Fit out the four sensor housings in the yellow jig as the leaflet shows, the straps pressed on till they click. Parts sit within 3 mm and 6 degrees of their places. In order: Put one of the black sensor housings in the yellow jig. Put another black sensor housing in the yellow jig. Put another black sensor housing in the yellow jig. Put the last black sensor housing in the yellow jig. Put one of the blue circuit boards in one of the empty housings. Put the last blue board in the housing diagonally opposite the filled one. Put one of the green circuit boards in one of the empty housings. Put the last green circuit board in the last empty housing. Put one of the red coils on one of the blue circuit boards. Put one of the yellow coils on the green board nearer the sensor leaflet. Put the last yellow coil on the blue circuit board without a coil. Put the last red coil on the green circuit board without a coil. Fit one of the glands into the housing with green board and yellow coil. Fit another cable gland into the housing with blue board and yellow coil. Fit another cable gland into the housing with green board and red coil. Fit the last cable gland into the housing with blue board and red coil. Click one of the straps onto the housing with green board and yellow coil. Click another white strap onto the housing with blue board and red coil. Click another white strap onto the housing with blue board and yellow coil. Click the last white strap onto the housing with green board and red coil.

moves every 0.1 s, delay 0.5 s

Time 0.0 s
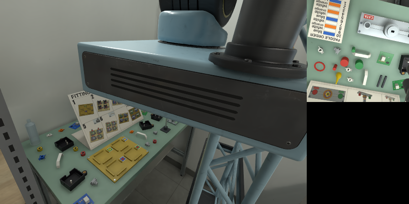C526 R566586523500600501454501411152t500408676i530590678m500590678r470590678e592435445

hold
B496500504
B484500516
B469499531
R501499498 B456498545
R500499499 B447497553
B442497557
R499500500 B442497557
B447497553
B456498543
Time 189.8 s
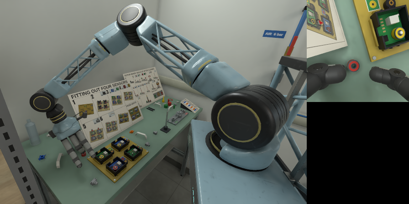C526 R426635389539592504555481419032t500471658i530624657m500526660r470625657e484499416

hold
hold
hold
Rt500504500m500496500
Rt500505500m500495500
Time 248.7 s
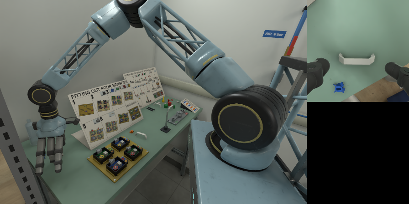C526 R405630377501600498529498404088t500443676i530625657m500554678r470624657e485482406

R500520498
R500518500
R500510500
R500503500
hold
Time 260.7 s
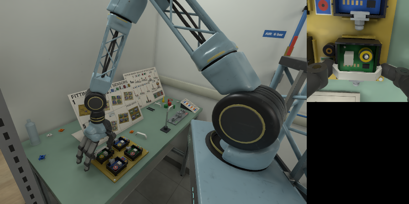C526 R449636387500600500440500420066t500453675i530593677m500542673r470593677e494460394

Rt500500499m500500501
Rt500499500m500500502
Rm500500502
Rt500486501i500532481m500495499r500532481
Rt500489501i500527484m500490497r500528484
Rt500493501i500515491m500489497r500515491
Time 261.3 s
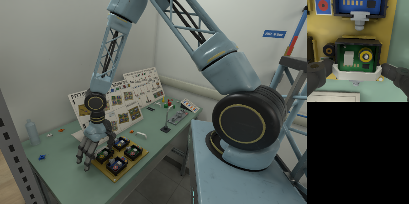C526 R449636387500600500440500420069t500452675i530593677m500544673r470593677e494460394

Ri500503497m500496500r500503498
Ri500505496m500507504r500504496
R501500501t500501499i500508494m500514504r500507494
Rm500514503r500505495
Ri500503497m500509501r500505496
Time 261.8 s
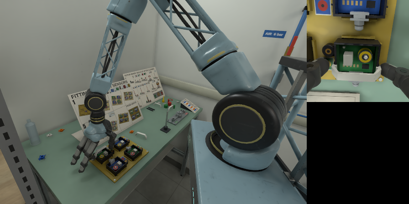C526 R449636386500600500440500420078t500441676i530617663m500542674r470618663e494460394

Rm500503500r500505496
R500497500t500502500m500498500r500505496
R500485500t500503500i500500501m500495500
R502471502t500502500i500501500m500498500e525483505
R508463512
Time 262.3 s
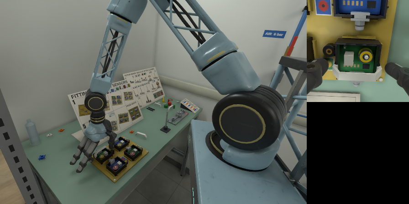C526 R449636387500600500440500420091t500441676i530624657m500555678r470619662e494460394

R516464524r500502498
R524476535
R529490543
R531499547499500500500
R531500548
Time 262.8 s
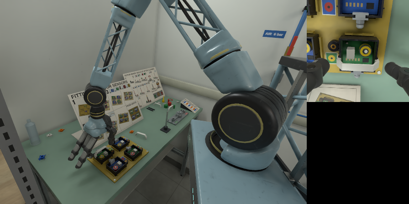C526 R450628387500600500440500420087t500443676i530625656m500554678r470623658e499456394

R532500547
R532500546e534504522
R531500546
R531500546500500500500
R531500546
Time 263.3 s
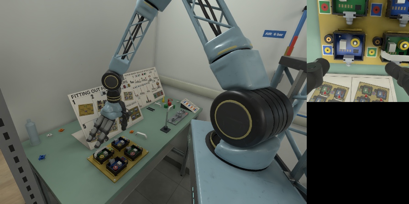C526 R464620407500600500441499420088t500443676i530624658m500554678r470623659e520450402

R531500547
R532500547
R531500546
R531500546500500500500
R531500546e533512515
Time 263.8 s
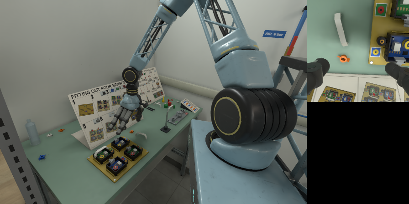C526 R481619432499600499441499419088t500443676i530624658m500554678r470623659e538452413

R531500546e533513514
R531500546
R531500546
R531500547
R531500547
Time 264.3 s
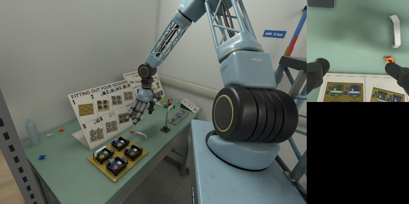C526 R499619456499600499441499419088t500443676i530624658m500554678r470623659e556456421

R531500546500500500500
R531500546
R531500547e523520512
R531500547e522521512
R531500546501500500500
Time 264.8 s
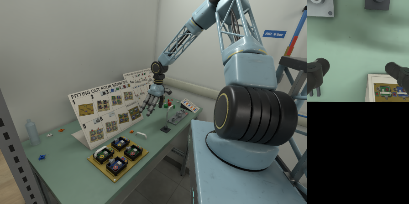C526 R516619480500600499441499419088t500443676i530624658m500554678r470623659e572464427

R530500546
R530502546
R529511543
R526521538
R516528525501500500500
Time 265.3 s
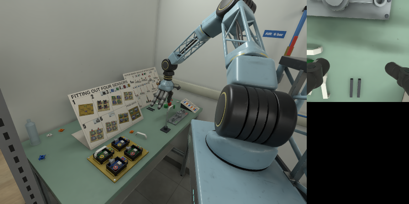C526 R534619504499600498441498419088t500443676i530624658m500554678r470623659e585474434

R507528511e503524510
R501518502
hold
hold
hold
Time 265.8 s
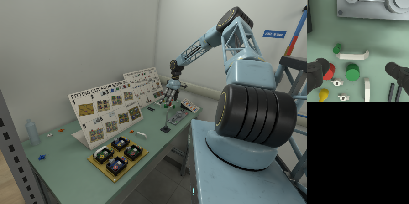C526 R550625526499600498441498419088t500443676i530624658m500554678r470623659e591489441

hold
hold
R498508499
R496515498
R497520498500499500500
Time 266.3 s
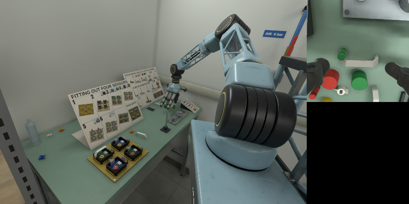C526 R550631527499600499441499419088t500443676i530624658m500554678r470623659e592495443

R499517499
R501510500500500500500
R500503500
hold
hold
R499499501
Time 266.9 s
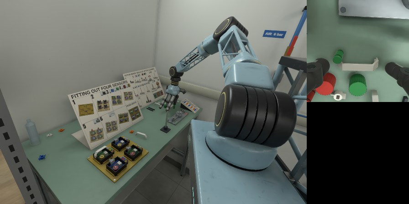C526 R549637527499600499442499419088t500443676i530624658m500554678r470623659e591498445

R498500501
R498500500500499500500
R500500500
hold
hold
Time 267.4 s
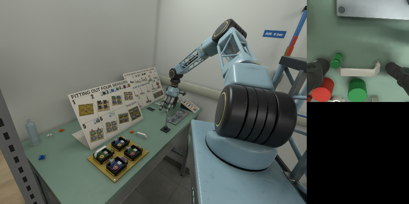C526 R549639527499600499442499419088t500443676i530624658m500554678r470623659e591500445

Rt500502500m500498500r500502498
Rt500505500m500495500
Rt500505500
Rt500505500m500495500
Rt500505500m500495499
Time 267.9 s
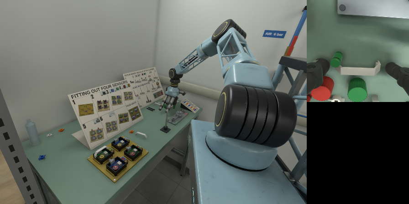C526 R549639527499600499442499418088t500443676i530624658m500554678r470623659e591500446

Rt500505499m500495497
Rt500505497m500495495
Rt500505494m500495492
Rt500502500m500498500
Rt500503502i500499501m500495503r500501499
Rt500506502i500495504m500491503r500497503
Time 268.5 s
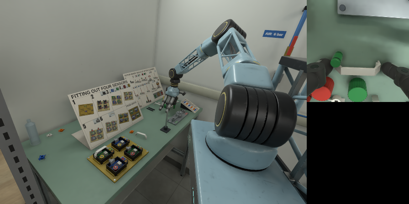C526 R549639527499600499442499418074t500450676i530624658m500547677r470622660e591500446

Ri500491507m500490500r500493506
R500498500t500505500i500492507m500493500r500493505
R500487500t500504500i500492506r500495504
R499473497i500493505r500497502
R494462487t500504499m500495499r500496503
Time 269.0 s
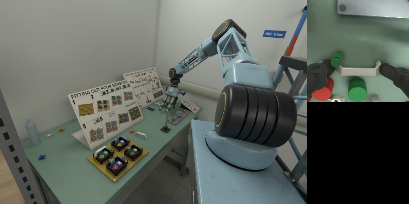C526 R549639527499600499442499418067t500453674i530623658m500543675r470621660e591500446

R488461475500500499500t500504499i500496503m500496498r500497502
R482474463499500498500i500495503m500496498r500496503e494465484
R477489454498500498500t500496498i500515488m500507498r500513489e491471486
R476498450498500498500t500499493m500505494e487475488
R475499450498501498500t500499493i500515488m500503493
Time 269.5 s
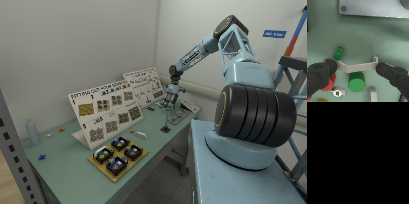C526 R549632526499600499442499418058t500456675i530611668m500537675r470613667e591496444

R475500449498500498500t500502492m500499492r500508493
R476500449498500498500t500503493m500497492
R480500459498500499500m500496494
R490499479t500502496m500495497
Rt500501497m500495499
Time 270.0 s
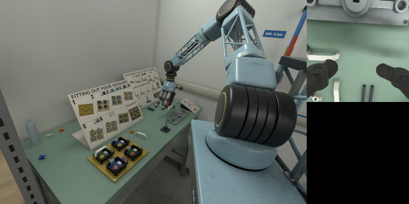C526 R537623505502600498442500419058t500457670i530621660m500539670r470618663e587478436

R501501501t500502497
R500501500499500500500t500503498m500495500
Rt500504499m500495500
Rm500495500
Rt500503500m500495500
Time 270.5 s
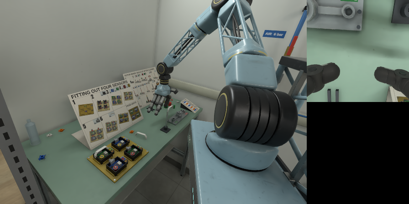C526 R527622486504600496442500419048t500462661i530624657m500533660r470622659e578469431

Rt500504501m500495500
Rt500506500m500495500
Rm500495500
Rt500505500m500495500
Rt500504500m500495500
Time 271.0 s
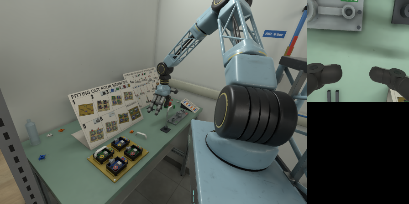C526 R527623487504600495442499419037t500466658i530624657m500526660r470622659e578469431

Rt500504500m500495500
Rt500505500m500495500
Rt500505500m500495500
Rt500505500m500495500
Rt500505500m500495500
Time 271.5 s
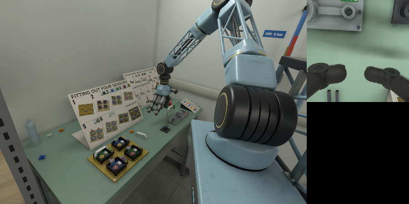C526 R527623487504600495442499419023t500472658i530624657m500519660r470622659e578469431

Rt500505499m500495499
Rt500505499m500496500
R500499500t500503499m500505500r500503497
R501489502t500498500m500510500
R503476507t500494500m500513500
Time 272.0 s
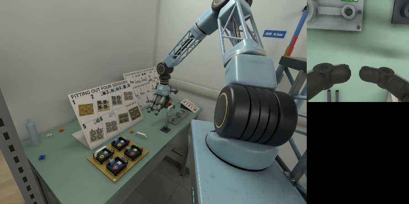C526 R527623487504600495442499419009t500479659i530624657m500511660r470622659e578469431

R510474521501500501500t500490500m500512500
R517482537501500502500t500488501m500512500
R523492548501501502500t500488500m500512500
R524498551501501502500t500488501m500512501
R524504549501500502500t500488506m500512506e517528516
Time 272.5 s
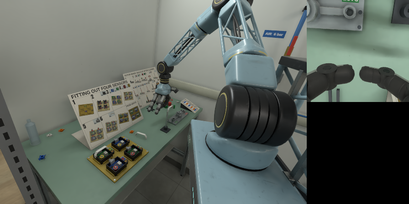C526 R528620487504600495442499419009t500482658i530624657m500514660r470622659e578468431

R523510548501500502500t500488511m500511511e515533518
R520524542502501501500t500489514m500510514e510536519
R515537533502501501500t500490512m500510512e505538520
R508540520t500490508m500510507
R504534510t500491504m500509503
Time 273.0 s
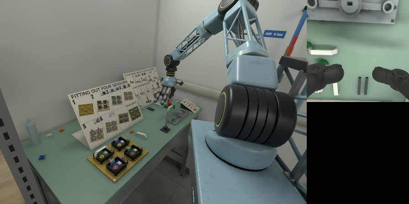C526 R538613508501600497441498419043t500466659i530624657m500533661r470622659e586472432

R501521502t500494501
R500508499t500497499
Rt500498499
hold
R500500500
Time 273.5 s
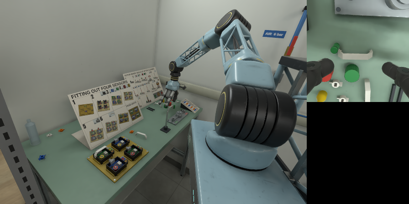C526 R547628525499600497441497420078t500449676i530624657m500550678r470622659e591491442

R500507500501499500500
R500515500
R500519499500499500500
R500517500
R500511500
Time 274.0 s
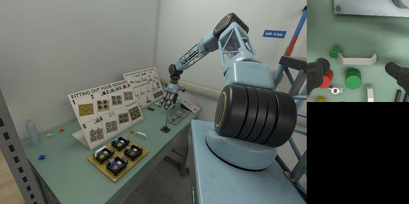C526 R547632525499600498441498420088t500443676i530624657m500554678r470622659e590494443

hold
hold
hold
R500500498
R501500498
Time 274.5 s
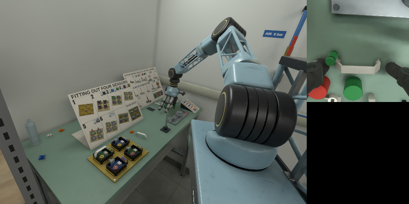C526 R548639526499600499442499419088t500443676i530624657m500554678r470622659e590498445

hold
hold
hold
R501499502
R503499505
hold
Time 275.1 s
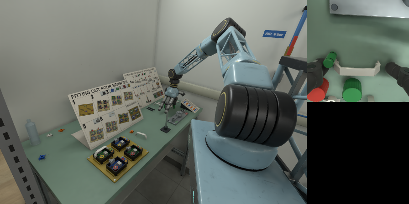C526 R548640525499600499442499419088t500443676i530624657m500554678r470622659e589499445

hold
hold
R500500500t500502500m500499500r500502498
Rt500505500m500495500
hold
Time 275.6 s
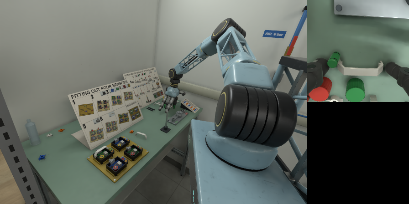C526 R549640527499600499442499419088t500443676i530624657m500554678r470622659e590499445

Rt500505500m500495500r500503497
Rt500505500m500495499
Rt500505499m500495497
Rt500505497m500495495
Rt500505495m500495493
Rt500502500m500497500
Rt500505501i500496503m500492502r500502498
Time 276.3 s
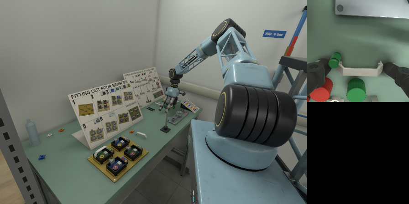C526 R549640527499600499442499419079t500447676i530624657m500550678r470621660e590500446

Rt500509502i500493506m500486502r500498502
Rt500510500i500492506m500485499r500494505
Rt500510499i500492506m500485497r500492506
Rt500510498i500492506r500492506
Ri500492505r500494504
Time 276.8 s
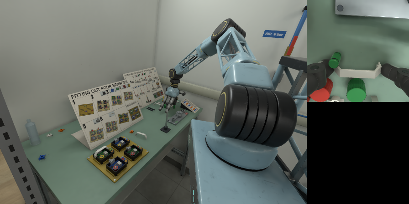C526 R549640527499600499442499419070t500452673i530624657m500545673r470621661e590499446

Ri500492505r500495503
Ri500492505r500496503
Ri500492505r500495503
R498498501i500492504
R496496502i500491504r500499501
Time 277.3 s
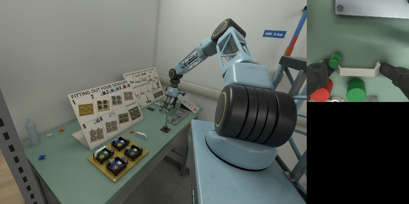C526 R549640527499600499442499419068t500453675i530614665m500543676r470612667e590499446

R497493502i500493503r500498501
R499489501
R500481500r500500499
R499473499i500499501r500499500
R497467496r500497501e504479490
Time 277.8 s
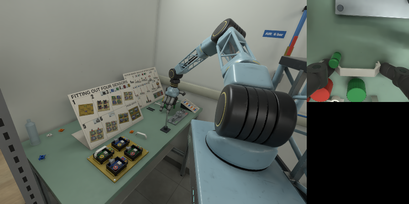C526 R548640527499600499442499419068t500453675i530601673m500544676r470604672e590499446

R494468489r500494503
R488478475499500499500
R482489460r500495502
R477497452498500498500
R477499451498500498500
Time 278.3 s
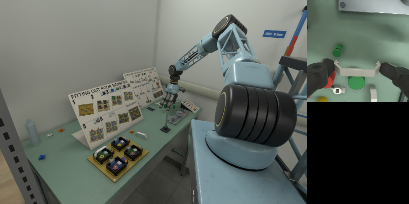C526 R547632527499600499442499419068t500453675i530595676m500544676r470603673e589495444

R476500451498500498500e486479489
R477500451498500498500e486480489
R477499451498499498500e483481489
R477499451498500498500e481481489
R477500451498500498500e480483489
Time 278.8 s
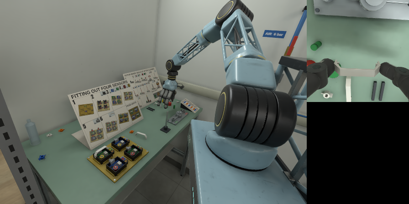C526 R540622512501600498442499419068t500453675i530595676m500544676r470595676e586480437

R477500451498500498500e479484490
R477500451498500498500
R477499451498500498500
R477499451498500498500
R477500451
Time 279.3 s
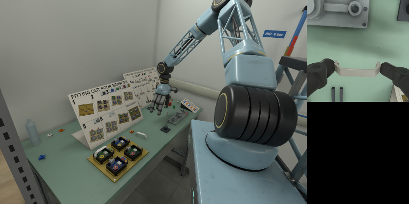C526 R526622487504600496442499419068t500453675i530594676m500544676r470595676e577469431

R477500451498500499500
R477500451497500498500e477493491
R477500451498500498500e476494491
R477500451498500498500e475494490
R477500451498500498500e473494489
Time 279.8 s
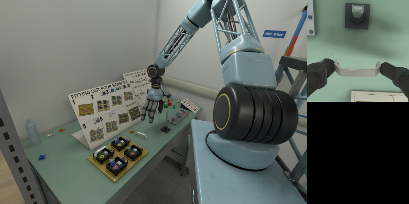C526 R514622461508599494442500419068t500453675i530594676m500544676r470595676e564460425

R477499451498500498500e473496488
R477500451498500498500e473496488
R477500451e472497488
R476500451498500499500e472498489
R477500451498500498500e472500489
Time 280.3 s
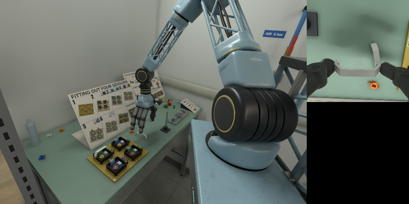C526 R500622436511599491441499419068t500453675i530594676m500544676r470595676e550455420

R477500452498500498500
R477500452498500498500
R477500451
R477501451498500498500
R478504454
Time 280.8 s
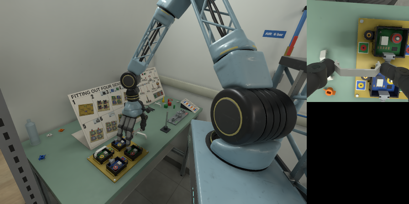C526 R487622410514598489441499419068t500453675i530594676m500544676r470595676e534453413

R481510460499500499500
R488518474499500499500
R495522488
R499516498
hold
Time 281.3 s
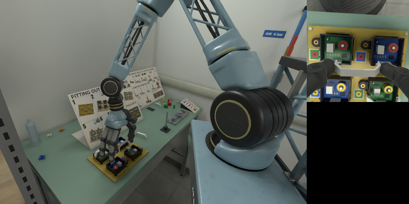C526 R474622385517598486441499419068t500453675i530594676m500544676r470595676e517454405

hold
hold
hold
hold
R499500501499500501500e505503508
